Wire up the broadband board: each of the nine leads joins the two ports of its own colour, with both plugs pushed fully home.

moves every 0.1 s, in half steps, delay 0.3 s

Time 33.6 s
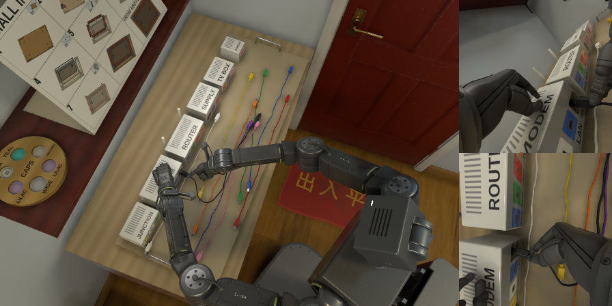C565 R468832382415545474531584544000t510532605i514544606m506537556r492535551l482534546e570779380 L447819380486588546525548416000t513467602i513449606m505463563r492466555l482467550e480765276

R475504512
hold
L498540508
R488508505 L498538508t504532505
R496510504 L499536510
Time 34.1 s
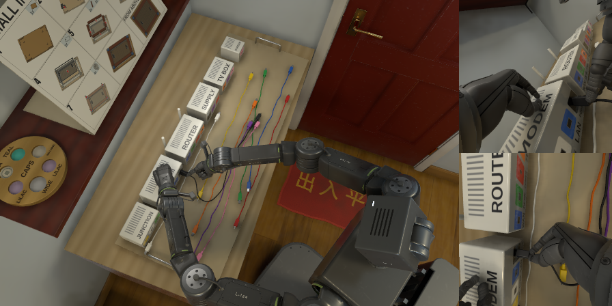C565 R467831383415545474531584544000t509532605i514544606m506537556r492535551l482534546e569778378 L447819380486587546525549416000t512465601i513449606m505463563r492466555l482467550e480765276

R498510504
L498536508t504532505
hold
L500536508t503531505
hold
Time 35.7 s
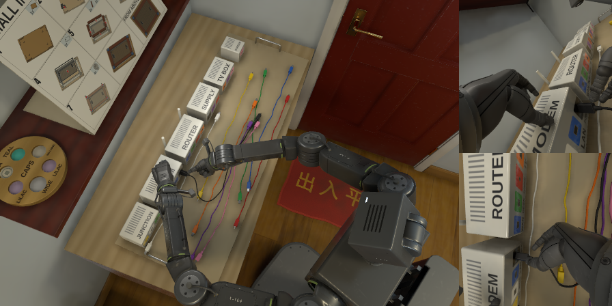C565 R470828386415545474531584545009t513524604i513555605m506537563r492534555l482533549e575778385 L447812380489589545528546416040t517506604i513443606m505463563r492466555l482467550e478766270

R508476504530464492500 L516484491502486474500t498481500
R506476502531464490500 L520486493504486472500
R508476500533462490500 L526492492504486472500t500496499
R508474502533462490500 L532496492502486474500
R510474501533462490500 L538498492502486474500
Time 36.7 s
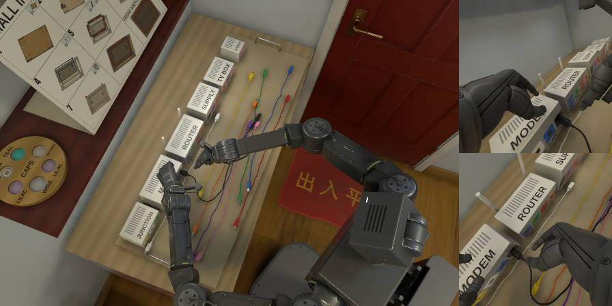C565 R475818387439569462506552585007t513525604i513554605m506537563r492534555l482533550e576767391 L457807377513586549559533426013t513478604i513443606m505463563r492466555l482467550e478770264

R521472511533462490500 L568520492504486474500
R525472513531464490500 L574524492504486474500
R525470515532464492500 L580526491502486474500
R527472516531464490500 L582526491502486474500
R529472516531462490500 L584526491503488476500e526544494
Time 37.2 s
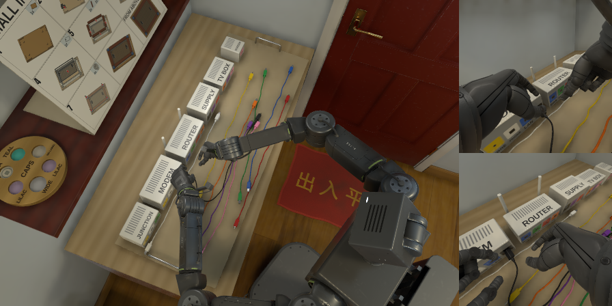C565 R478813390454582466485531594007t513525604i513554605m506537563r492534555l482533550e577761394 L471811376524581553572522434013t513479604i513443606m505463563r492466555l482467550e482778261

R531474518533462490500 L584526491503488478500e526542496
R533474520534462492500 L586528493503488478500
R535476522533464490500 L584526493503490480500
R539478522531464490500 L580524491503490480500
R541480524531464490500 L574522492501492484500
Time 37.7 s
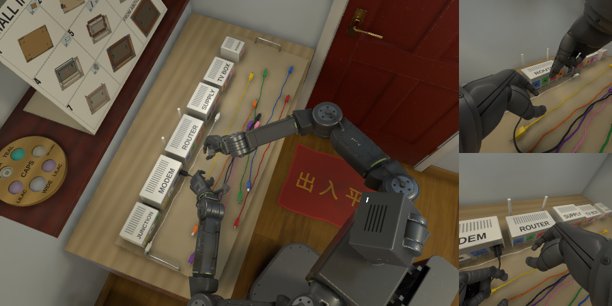C565 R485808394468592476461510591007t513525604i513554605m506537563r492534555l482533550e582755399 L488817374533576557580509441013t513479604i513443606m505463563r492466555l482467550e487788260

R544482525531462490500 L564520492501494488500
R546484527531462490500 L556518495500496492500
R548488529531462490500 L546514495
R550490529531464490500 L536512496
R550492529531466490500 L524506497
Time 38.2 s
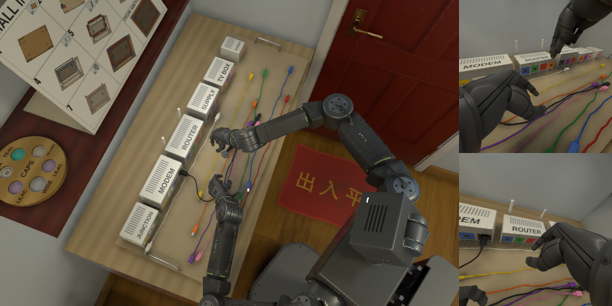C565 R493804400479597491438494578007t513525604i513554605m506537563r492534555l482533550e591750403 L502821373537571560584501446013t513479604i513443606m505463563r492466555l482467550e494797259

R550494527528468492500
R548494527522476495500
R544498525
R531498518506492498500
hold
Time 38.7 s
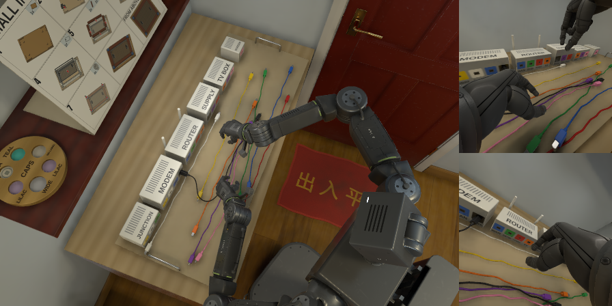C565 R503803407485599508421483559007t513525604i513554605m506537563r492534555l482533550e601747407 L507823372538571559584500446013t513479604i513443606m505463563r492466555l482467550e497799259

hold
hold
hold
hold
hold
R502496496 L500500498
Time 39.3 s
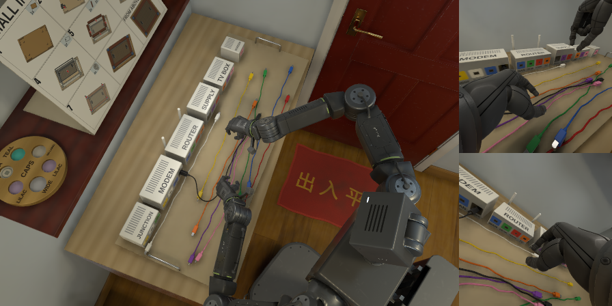C565 R507803409486599509419483556007t513525604i513554605m506537563r492534555l482533550e605746408 L507823372538571559584500446013t513479604i513443606m505463563r492466555l482467550e497799259

R504496494
hold
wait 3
B502495500
B506485500
B510474500
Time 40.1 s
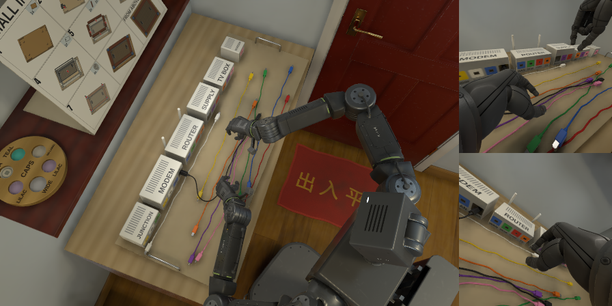C565 R508802409486599509419483556007t513525604i513554605m506537563r492534555l482533550e606746408 L507823372538571559584500446013t513479604i513443606m505463563r492466555l482467550e497799259

L504500508500500500500 B514463499
B518454499
B521448499
B523444499
B523441500
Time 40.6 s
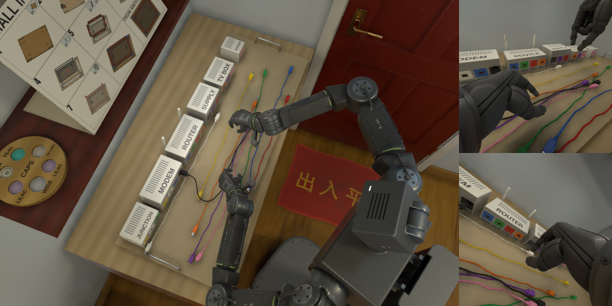C565 R512802421486599510419483556007t513525604i513554605m506537563r492534555l482533550e612746424 L512823385538571560584500446013t513479604i513443606m505463563r492466555l482467550e503799276

B523441500
B522444499
B521449499
B518455499
B514463499
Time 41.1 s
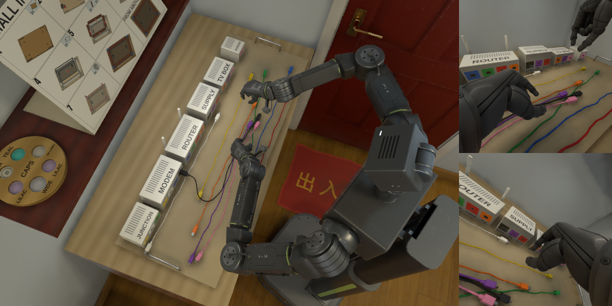C565 R524802454486599509419483556007t513525604i513554605m506537563r492534555l482533550e624746456 L524823418538571560584500446013t513479604i513443606m505463563r492466555l482467550e514799307

B510473500
B507484500
hold
hold
hold
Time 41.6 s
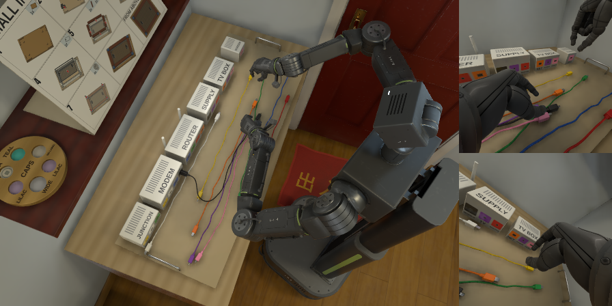C565 R533802476486599509419483556007t513525604i513554605m506537563r492534555l482533550e630746474 L532823439538571559584500446013t513479604i513443606m505463563r492466555l482467550e521799325

hold
hold
hold
hold
hold
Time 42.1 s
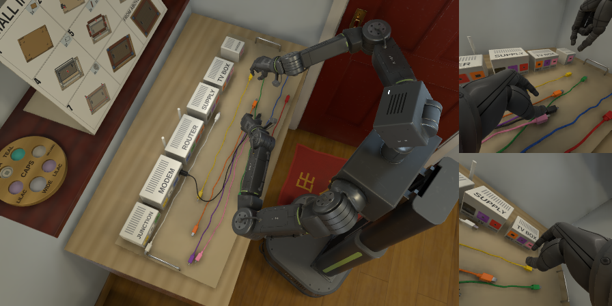C565 R532802475486599510419483556007t513525604i513554605m506537563r492534555l482533550e630746474 L531823439538571560584500446013t513479604i513443606m505463563r492466555l482467550e521799326

L507520512
L514544529
L521566543
L523574547498500500500
L522568537
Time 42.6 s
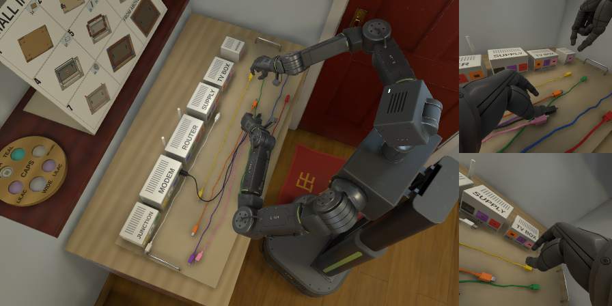C565 R532802475486599510419483556007t513525604i513554605m506537563r492534555l482533550e630746474 L532825440538571560584500446013t513479604i513443606m505463563r492466555l482467550e522800328

L518552527
L511532513
L506516506
Lt500496500i500505500
hold
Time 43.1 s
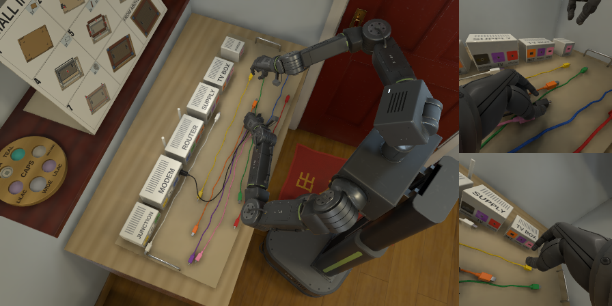C565 R533802476486599510419483556007t513525604i513554605m506537563r492534555l482533550e630746474 L535837449538571559584500446013t513479604i513443606m505463563r492466555l482467550e529804335

Lt500496500i501506500
Lt500497500i501506500
Lt500497500
Lt500496500
Lt500497499i501505498
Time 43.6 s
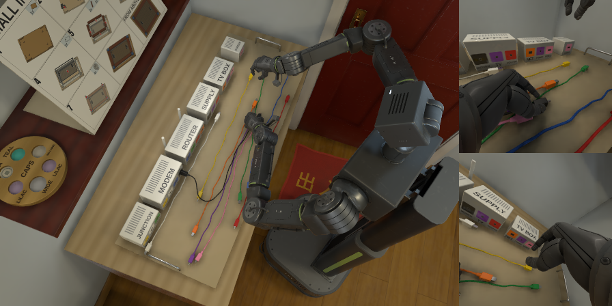C565 R533802475486599510419483556007t513525604i513554605m506537563r492534555l482533550e630746474 L536838449537572558584501446006t513475604i513448606m505463563r492466555l483467549e529804336

Lt500493498i501509497m500500498r500500499l499500499
Lt501489496i502513495m500500497r500500498l500500498
Lr500500498
Lt501488496m500500497r500500498l500500498
Lm500500497r500500498l500500498
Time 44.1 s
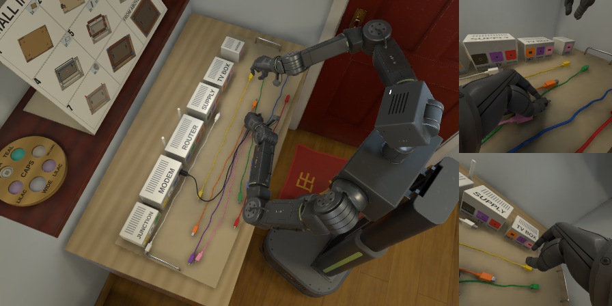C565 R533802475486599510419483556007t513525604i513554605m506537563r492534555l482533550e630746474 L536838449537573558584501446004t513473604i514451605m505463562r492466554l483467549e529804336

L504502498r500500498
L504486498m500500497r500500498l500500498e492494498
L504468498504496496500e490492499
L502452498504494494500t500489497m500500497r500500498
L502446496505486490500t500495499i501506498l500499499
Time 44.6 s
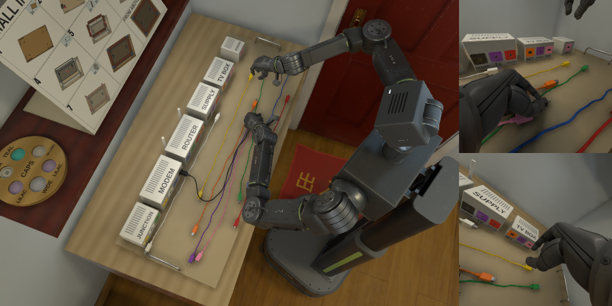C565 R533802475486599510419483556007t513525604i513554605m506537563r492534555l482533550e630746474 L536838449538572558584500446003t513473604i514452605m505463557r492467551l484467545e529804336

L502448494507478484500t500498500i500502500m500499498
L502450496507472480500t500499500i500501500m500499500r499499499l499499500
L502450496507466478500m500500501r499498500
L502450496507466478500
L502452496507468480500l500500501
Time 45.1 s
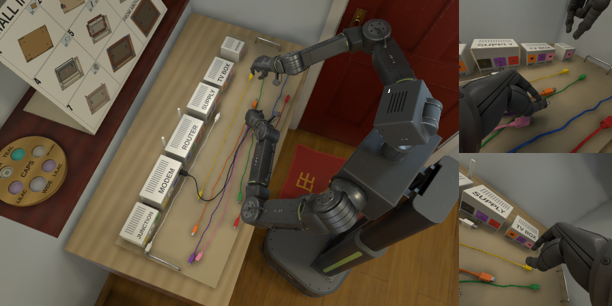C565 R533802476486599510419483556007t513525604i513554605m506537563r492534555l482533550e630746474 L536828449537568564588496453000t513469604i514456604m505463554r492467549l483466544e529805335

L502464496507476484500m500500501
L502478498
L500490498
L500496498500498498500
hold
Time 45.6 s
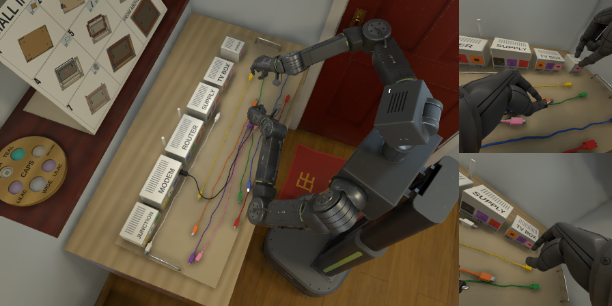C565 R533802476486599509419483556007t513525604i513554605m506537563r492534555l482533550e630746474 L536819449532560574595484472000t513469604i514456604m505463555r491465549l482466545e535808337

Lr500500501
L500500498
L490502503498500504500
L478508505496500508500e484488509
L465516510495500514500
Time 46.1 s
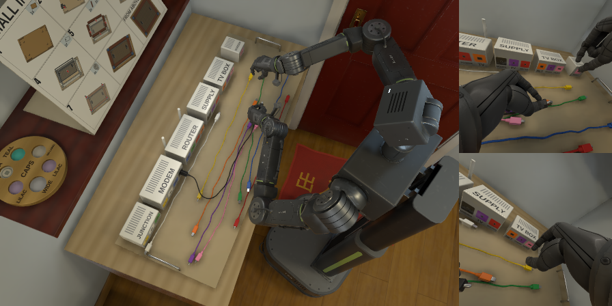C565 R533802476486599509419483556007t513525604i513554605m506537563r492534555l482533550e630746474 L536818449531559574595483474000t513469604i514456604m505463556r491465550l482466545e535808337

L455522513493502516500
L453530513491502519500
L455536513491502521500
L459544512491500521500
L465548510491500519500
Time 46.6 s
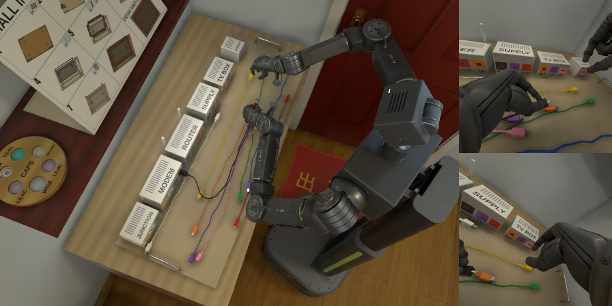C565 R533802476486599510419483556007t513525604i513554605m506537563r492534555l482533550e630746474 L529822452526565572596490474000t513469604i514456604m505463556r491465550l482466545e532805339

L470552508t500498499i500502499r500500499
L476552505t500497499i500503499
L484548503t500498499i500502499m500500499
L490538501500500502500t500499500i500501500e504500506
L496522500m500500501
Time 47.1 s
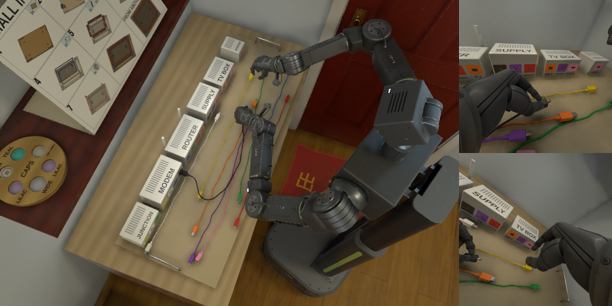C565 R533802476486599510419483556007t513525604i513554605m506537563r492534555l482533550e630746474 L521833454519571568596499473000t513469603i514456604m505463556r491465550l482466545e532805342

L498510498m500500501
Lt499502500i500497500m500500502r500500501l501500501
Lt499506501i499491501m500500502r500500503l501501503
Lt498509501i498487501m500502504r500500504l500500503
Lt497510501i498486501m500501504l500500503
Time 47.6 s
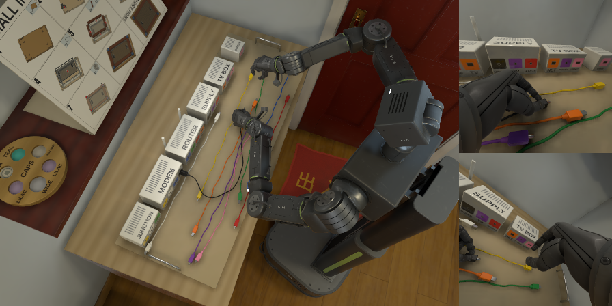C565 R533802475486598510419483556007t513525604i513554605m506537563r492534555l482533550e630746474 L520837454519571568596500473000t514469604i514456604m505463556r491465550l482466545e533805342

Lt496510501i499493500m500500504
Lt496509501m500500502r500500501
Lt495506500m500500502l500500501
Lm500500501
Lt497500500r500501501
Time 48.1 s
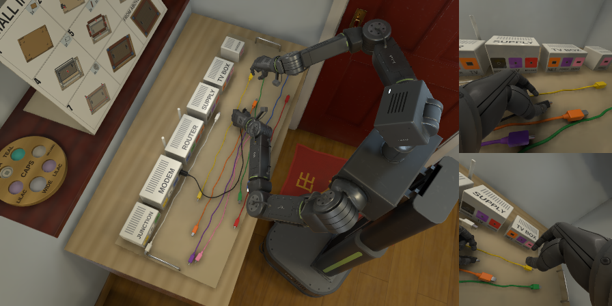C565 R533802476486599510419483556007t513525604i513554605m506537563r492534555l482533550e630746474 L520838454519571568596500473016t514481605i512442605m506464562r491465554l482467549e533805342

L502496496t500498500
L500484492t501496500l501501500
L497472486t502496500
L494458474r500500501
L490450461
